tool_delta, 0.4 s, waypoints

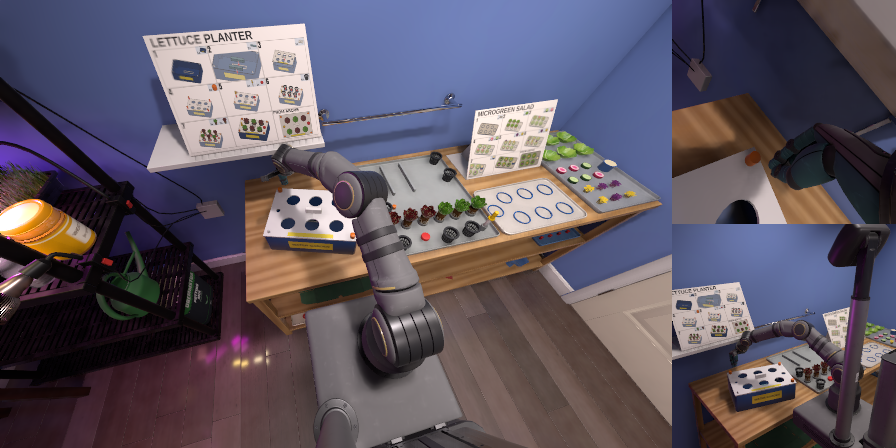R -196 610 626, 0 100 0, -35 0 94, 0, tips 13 38 103, 21 42 105, 5 40 104. Base. Head -13 55. Camera 1516, 0 82 58, 100 0 0

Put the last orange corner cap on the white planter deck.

R354444488500501508531t499479502i499520501m501522502 B500500500
